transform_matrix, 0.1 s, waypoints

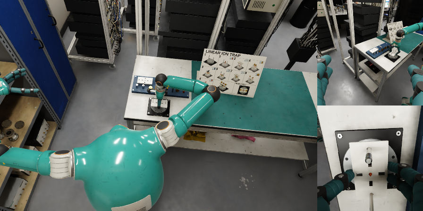R 376 -333 64, 0 -1 -100, 92 -39 0, 53, tips 0 -35 146, 12 35 147, -12 35 147. L 419 318 450, 35 -87 -34, -92 -38 2, 126, tips 0 75 145, 12 -74 147, -12 -74 147. Base. Camera -393 -2 1272, 51 -22 -83, -32 -95 5
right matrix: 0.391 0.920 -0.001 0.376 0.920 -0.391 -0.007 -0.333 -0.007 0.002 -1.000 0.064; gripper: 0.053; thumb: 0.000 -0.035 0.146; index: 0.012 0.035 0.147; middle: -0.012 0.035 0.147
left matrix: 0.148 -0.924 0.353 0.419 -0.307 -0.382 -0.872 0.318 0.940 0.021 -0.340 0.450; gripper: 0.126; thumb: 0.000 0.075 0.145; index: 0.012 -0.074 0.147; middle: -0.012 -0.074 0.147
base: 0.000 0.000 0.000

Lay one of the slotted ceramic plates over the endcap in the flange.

right matrix: 0.398 0.918 0.003 0.376 0.918 -0.398 0.001 -0.333 0.002 0.003 -1.000 0.063; gripper: 0.063; thumb: 0.000 -0.041 0.146; index: 0.012 0.041 0.147; middle: -0.012 0.041 0.147
left matrix: 0.149 -0.922 0.357 0.419 -0.308 -0.387 -0.869 0.318 0.940 0.020 -0.341 0.450
